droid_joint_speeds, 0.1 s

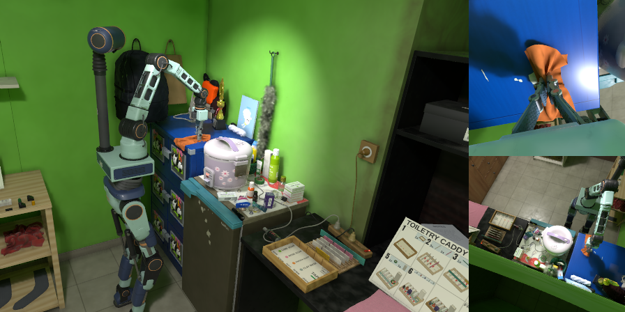R joints -25 23 -13 105 8 52 9, 483 129 191, 1 3 -100, -1 -100 -3, 3. Torso joints 442. Base. Camera -536 -1661 920, 55 75 -38, 82 -56 8

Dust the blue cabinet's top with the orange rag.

[0.05, -0.02, -0.01, 0.03, 0.00, -0.01, -0.07, 0.98, 0.000, 0.000, 0.000, 0.00]
